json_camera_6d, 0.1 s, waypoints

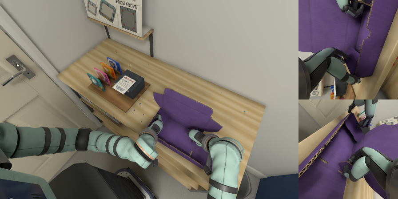R 198 172 613, 24 37 90, -67 -61 43, 0, tips 16 32 90, 16 43 92, 6 37 53. L 11 117 618, -27 9 96, -70 67 -25, 60, tips 12 -2 105, 18 -73 105, -4 -75 103. Base. Camera 646, -6 -54 -84
{"right": {"position": [0.198, 0.172, 0.613], "rotation": [-0.706, 0.701, -0.100, -0.665, -0.608, 0.434], "gripper": 0.000, "thumb": [0.016, 0.032, 0.090], "index": [0.016, 0.043, 0.092], "middle": [0.006, 0.037, 0.053]}, "left": {"position": [0.011, 0.117, 0.618], "rotation": [0.661, 0.741, 0.117, -0.701, 0.666, -0.255], "gripper": 0.060, "thumb": [0.012, -0.002, 0.105], "index": [0.018, -0.073, 0.105], "middle": [-0.004, -0.075, 0.103]}, "base": [0.000, 0.000, 0.000]}

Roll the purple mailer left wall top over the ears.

{"right": {"position": [0.198, 0.175, 0.619], "rotation": [-0.706, 0.701, -0.104, -0.666, -0.606, 0.434], "gripper": 0.000, "thumb": [0.019, 0.051, 0.078], "index": [0.020, 0.026, 0.078], "middle": [0.006, 0.037, 0.053]}, "left": {"position": [0.014, 0.127, 0.630], "rotation": [0.618, 0.779, -0.112, -0.768, 0.565, -0.302], "gripper": 0.059, "thumb": [0.012, -0.003, 0.105], "index": [0.018, -0.077, 0.105], "middle": [0.003, -0.076, 0.106]}, "base": [0.000, 0.000, -0.001]}
